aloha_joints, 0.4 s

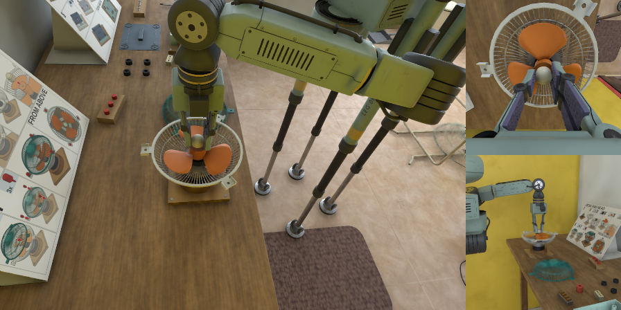R joints -69 110 74 106 -114 -98 -107, 662 91 150, 0 0 -100, -91 41 0, 25. Torso joints 578. Base. Camera 844 437 575, -40 -50 -77, -84 53 10
[-1.211, 1.922, 1.299, 1.852, -1.992, -1.717, -1.865, 0.21, 0.578, 0.000, 0.000, 0.000]

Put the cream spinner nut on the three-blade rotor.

[-1.193, 1.869, 1.277, 1.854, -1.951, -1.757, -1.501, 0.16, 0.578, 0.000, 0.000, 0.000]
